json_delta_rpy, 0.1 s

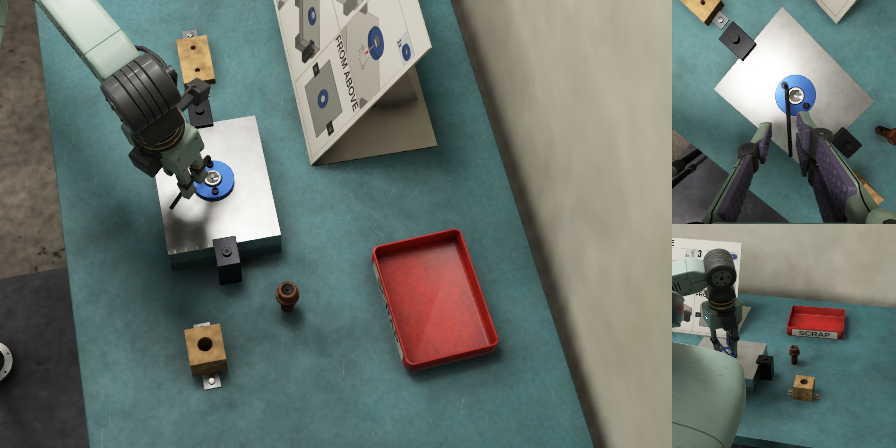R 556 -3 129, 12 11 -99, 67 -74 0, 28. Base. Camera 552 -739 1443, 13 42 -90, 98 -21 4

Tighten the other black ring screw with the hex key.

{}
